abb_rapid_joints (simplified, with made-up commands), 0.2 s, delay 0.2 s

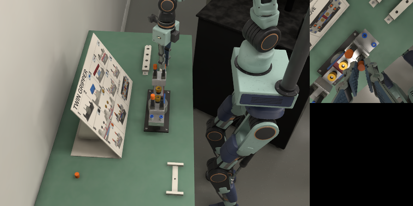R joints -27 8 -24 126 5 46 30, 388 32 192, 1 1 -100, -49 -87 -1, 15. Torso joints 418. Base. Camera 360 1154 1144, 4 -69 -73, -100 -7 1
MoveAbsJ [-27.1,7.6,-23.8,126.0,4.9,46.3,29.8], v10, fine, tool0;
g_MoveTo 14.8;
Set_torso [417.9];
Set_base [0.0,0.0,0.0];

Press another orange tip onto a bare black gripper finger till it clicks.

MoveAbsJ [-26.7,9.1,-23.6,126.7,5.8,44.6,29.0], v30, fine, tool0;
g_MoveTo 8.0;
Set_base [0.1,0.1,0.0];
